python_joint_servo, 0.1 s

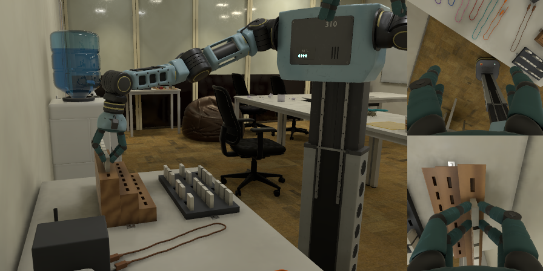R joints 59 31 -45 37 48 -76 30, 625 -417 188, 14 -9 -99, 84 -51 17, 8, tips 19 -13 130, 19 12 130, -19 12 130, -19 -12 131. L joints 138 37 -122 79 -54 98 -56, 503 233 562, 0 0 -100, 0 -100 0, 112, tips 19 66 131, 19 -66 131, -19 -66 131, -19 66 131. Torso joints 822. Base. Camera 1240 457 468, -76 -62 -20, -64 77 1
right.servo_j([1.038, 0.544, -0.792, 0.647, 0.842, -1.328, 0.516])
right.gripper.move(0.008)
right.move_thumb(0.019, -0.013, 0.130)
right.move_index(0.019, 0.012, 0.130)
right.move_middle(-0.019, 0.012, 0.130)
right.move_ring(-0.019, -0.012, 0.131)
left.servo_j([2.411, 0.638, -2.129, 1.370, -0.943, 1.712, -0.982])
left.gripper.move(0.112)
left.move_thumb(0.019, 0.066, 0.131)
left.move_index(0.019, -0.066, 0.131)
left.move_middle(-0.019, -0.066, 0.131)
left.move_ring(-0.019, 0.066, 0.131)
torso.move(0.822)
base.move(0.000, 0.000, 0.000)

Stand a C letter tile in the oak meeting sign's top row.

right.servo_j([1.030, 0.561, -0.788, 0.688, 0.844, -1.348, 0.531])
right.gripper.move(0.013)
right.move_thumb(0.019, -0.016, 0.130)
right.move_index(0.019, 0.015, 0.130)
right.move_middle(-0.019, 0.015, 0.130)
right.move_ring(-0.019, -0.015, 0.131)
